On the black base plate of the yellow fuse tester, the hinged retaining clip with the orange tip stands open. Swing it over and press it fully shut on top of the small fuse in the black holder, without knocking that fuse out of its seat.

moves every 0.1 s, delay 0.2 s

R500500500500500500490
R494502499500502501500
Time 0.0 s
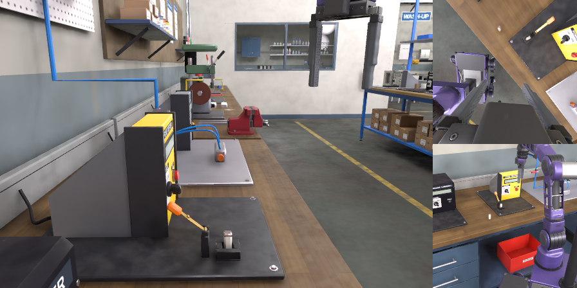C513 R552508389501600500428501569080e637455377

R484506498499505502479
R471512496498508503500
R459517494498512504469
R452520493498514506500
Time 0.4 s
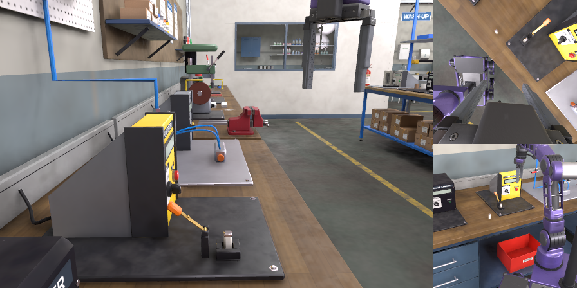C513 R547510388499600499431500573080e635456377

R449522493498515507472
R448523493498516507500
R447524493498516506500
R449525494497516507500
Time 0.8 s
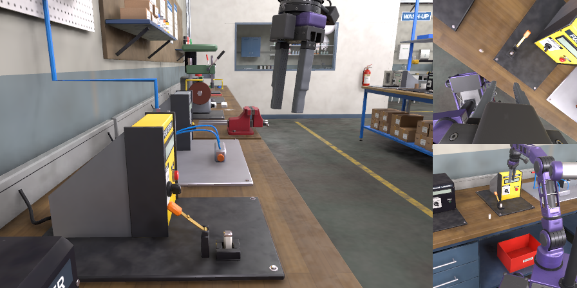C513 R527518385490599497448498585038e621462377

R450527494497516507500
R451529495498516507500
R451532494498516507500
R457533495498515507500
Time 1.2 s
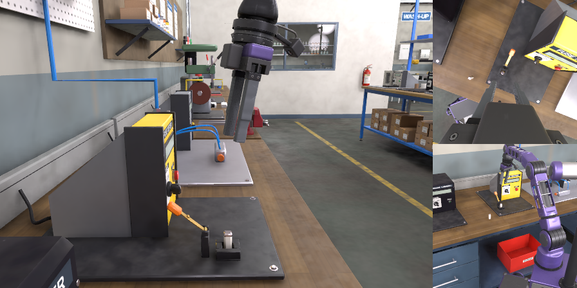C513 R505530382481598497470498596038e606472376

R463534497498514506500
R472531498498512505500
R482524499498509504500
R491514501499505503500
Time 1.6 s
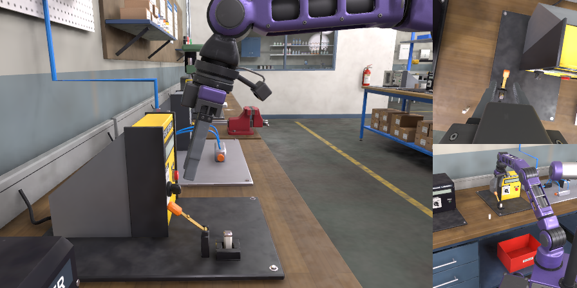C513 R487544379472596499492499600038e593484374

hold
R500501500
hold
hold
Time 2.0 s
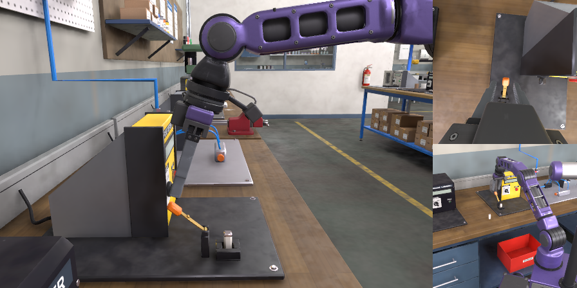C513 R483550379469595500499500600038e590487373

R499504500
R497511502
R495517503
R494518502
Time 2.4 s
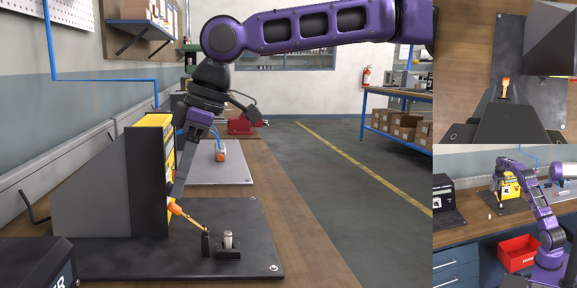C513 R483551379469595500499500600038e590487373

R495516501
R496512501
R497507501
R499503500
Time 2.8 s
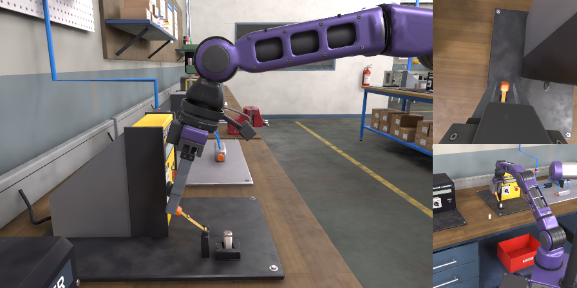C513 R481558380469595500499500600038e588490374

hold
R500499500500500500462
hold
R500500500
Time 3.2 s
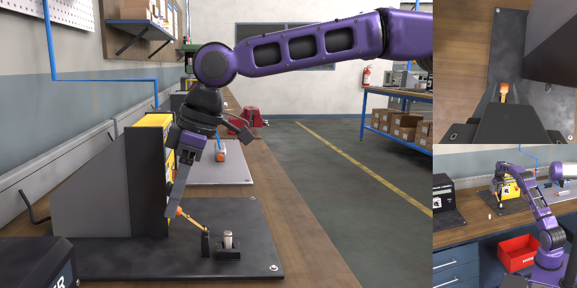C513 R481559380469595500499500600038e587491374

hold
hold
R503497500
R508493500
R518488500
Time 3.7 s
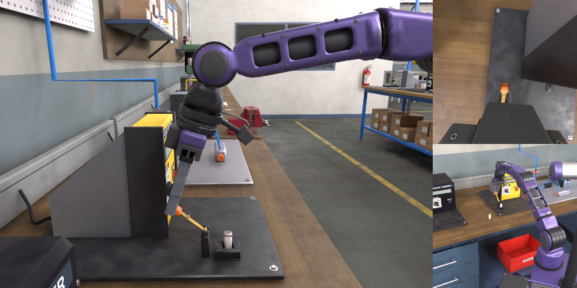C513 R480559380469595499498500600018e587492374

R527486500
R532489500
R535495500
R535503500
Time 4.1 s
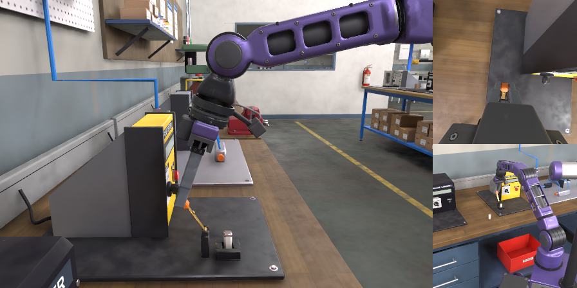C513 R486555380467594499498500600018e594483373

R535509500500500498500
R533515500
R530521500
R526527500
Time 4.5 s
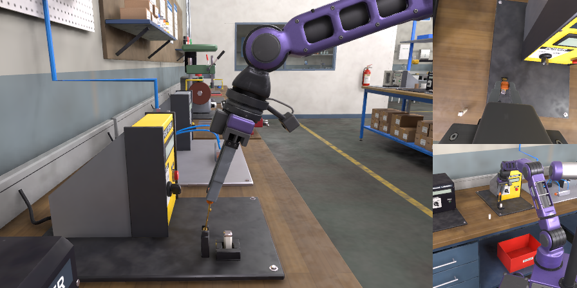C513 R500554380467594499498500600018e605472373

R522531500
R515531500
R509528500
R504522500
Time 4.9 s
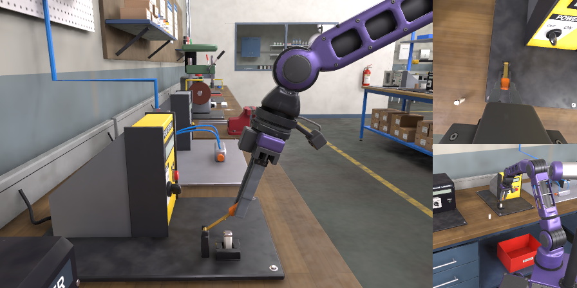C513 R511562380467594499498500600018e611467373

R501517500
R500512500
R500509500
R500509500
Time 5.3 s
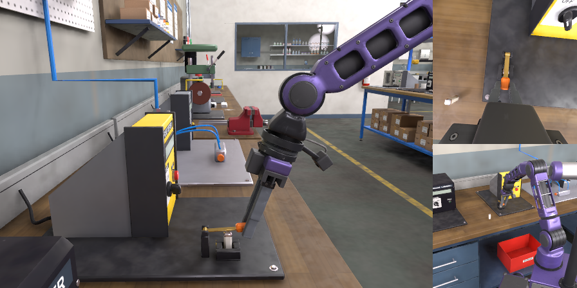C513 R513571380468595499498500600018e610469373

R500509500
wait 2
R500505500
R500501500500500498515
R500501500
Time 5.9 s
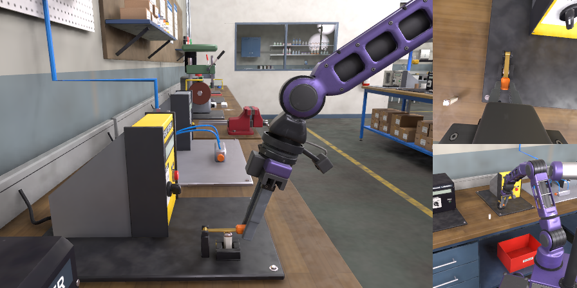C513 R513571380468595499498500600018e610469373

R500501500
hold
R501498500500500500516
R502493500
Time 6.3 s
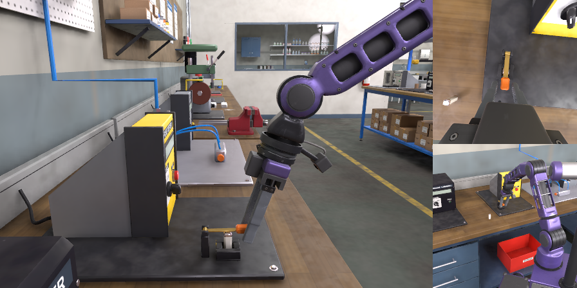C513 R513571381469595499498500600033e609469373

R504486500500500500518
R506474499
R509464499500500500518
R511460500
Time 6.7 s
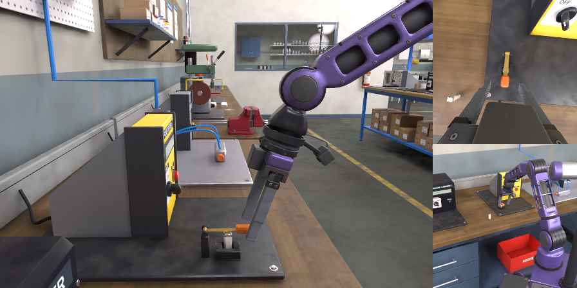C513 R514567381469595499498500600065e611468373

R510463501
R508471500
R505480500
R502490500
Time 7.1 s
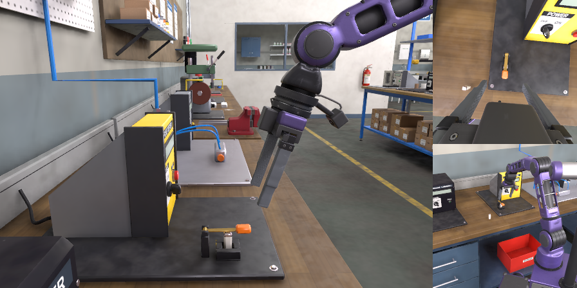C513 R519551381469595499498500600080e620462373

hold
R500500500
hold
hold
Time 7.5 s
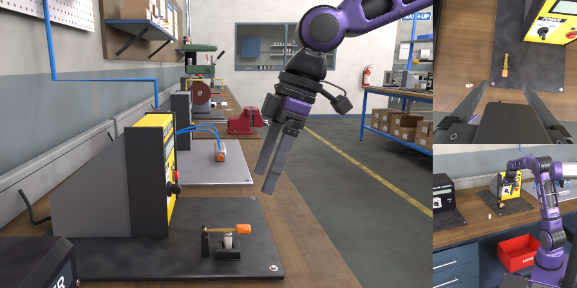C513 R520547380469595499498500600080e623461373

hold
hold
hold
hold
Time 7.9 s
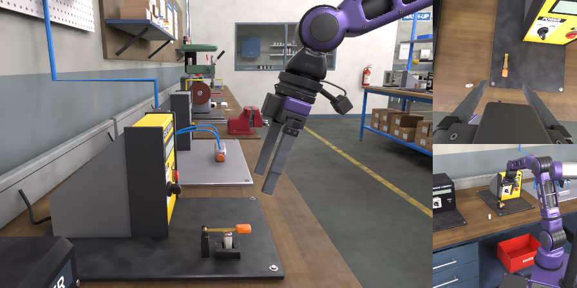C513 R520547381469595499498500600080e623461373

hold
hold
hold
hold
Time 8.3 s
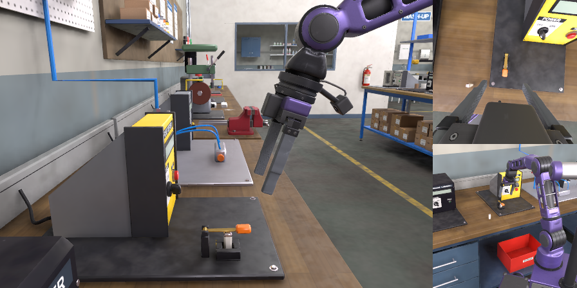C513 R520547381469595499498500600080e623461373

done
